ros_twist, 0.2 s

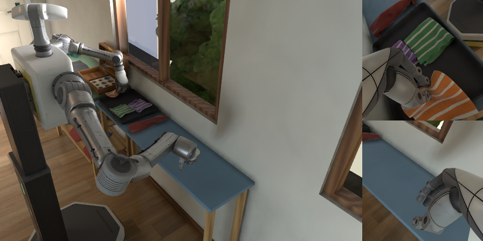R 437 -454 142, -8 25 -97, 95 31 0, 30, tips 15 27 134, 26 74 136, 7 74 135, -11 43 71. L 587 430 80, 0 38 -92, 0 92 38, 0, tips 16 -36 134, 26 -51 135, 6 -52 136, -11 -46 60. Base. Camera -286 -1313 1137, 52 64 -56, 79 -62 3

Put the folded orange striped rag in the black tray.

right_twist: {linear: {x: 0.000, y: 0.000, z: 0.000}, angular: {x: 0.00, y: 0.00, z: 0.00}}
right_gripper: {position: 0.030}
right_thumb: {thumb_x: 0.000, thumb_y: 0.000, thumb_z: 0.000}
right_index: {index_x: 0.000, index_y: 0.000, index_z: 0.000}
right_middle: {middle_x: 0.000, middle_y: 0.000, middle_z: 0.000}
right_ring: {ring_x: 0.000, ring_y: 0.000, ring_z: 0.000}
left_twist: {linear: {x: -0.001, y: -0.053, z: -0.047}, angular: {x: 0.11, y: 0.00, z: 0.00}}
left_gripper: {position: 0.000}
left_thumb: {thumb_x: 0.000, thumb_y: 0.000, thumb_z: 0.000}
left_index: {index_x: 0.000, index_y: 0.000, index_z: 0.000}
left_middle: {middle_x: 0.000, middle_y: 0.000, middle_z: 0.000}
left_ring: {ring_x: 0.000, ring_y: 0.000, ring_z: 0.000}
cmd_vel: {linear: {x: 0.000, y: 0.000}, angular: {z: 0.00}}
